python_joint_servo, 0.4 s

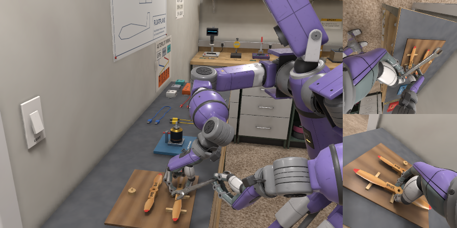R joints 115 -1 -104 91 53 -90 115, 498 109 33, 0 1 -100, 96 -29 0, 18, tips 15 30 124, 24 63 126, 7 64 125, -10 38 59. L joints 81 98 -70 122 -44 40 -70, 420 243 150, 43 -90 0, 0 0 100, 0, tips 16 -40 124, 24 -54 125, 6 -53 124, -10 -38 58. Torso joints 417. Base. Camera 623 916 583, -11 -93 -35, -99 12 1
right.servo_j([2.006, -0.022, -1.817, 1.588, 0.923, -1.565, 2.001])
right.gripper.move(0.018)
right.move_thumb(0.015, 0.030, 0.124)
right.move_index(0.024, 0.063, 0.126)
right.move_middle(0.007, 0.064, 0.125)
right.move_ring(-0.010, 0.038, 0.059)
left.servo_j([1.416, 1.710, -1.228, 2.131, -0.760, 0.696, -1.213])
left.gripper.move(0.000)
left.move_thumb(0.016, -0.040, 0.124)
left.move_index(0.024, -0.054, 0.125)
left.move_middle(0.006, -0.053, 0.124)
left.move_ring(-0.010, -0.038, 0.058)
torso.move(0.417)
base.move(0.000, 0.000, 0.000)

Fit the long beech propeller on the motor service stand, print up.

right.servo_j([2.030, -0.014, -1.788, 1.604, 0.946, -1.589, 1.987])
right.gripper.move(0.003)
right.move_thumb(0.017, 0.047, 0.120)
right.move_index(0.024, 0.058, 0.125)
right.move_middle(0.006, 0.057, 0.122)
right.move_ring(-0.010, 0.038, 0.060)
left.servo_j([1.416, 1.711, -1.228, 2.132, -0.759, 0.695, -1.214])
left.move_thumb(0.018, -0.064, 0.113)
left.move_index(0.021, -0.042, 0.120)
left.move_middle(0.005, -0.042, 0.118)
